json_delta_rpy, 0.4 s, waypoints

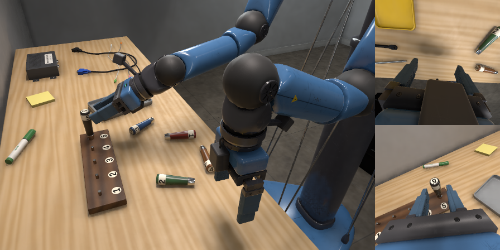R 746 -31 102, 85 -18 -50, -22 -98 -2, 43. L 524 326 102, 0 0 -100, 0 -100 0, 91. Camera 709 634 490, -25 -79 -56, -96 30 1

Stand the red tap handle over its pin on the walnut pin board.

{"right": {"position": {"x": -5.5, "y": -44.5, "z": 51.5}, "rotation": {"roll": 10.4, "pitch": 5.8, "yaw": -8.4}}, "left": {"position": {"x": -2.2, "y": -69.4, "z": -6.6}, "rotation": {"roll": -0.3, "pitch": -6.2, "yaw": -2.4}, "grip": 0.64}}
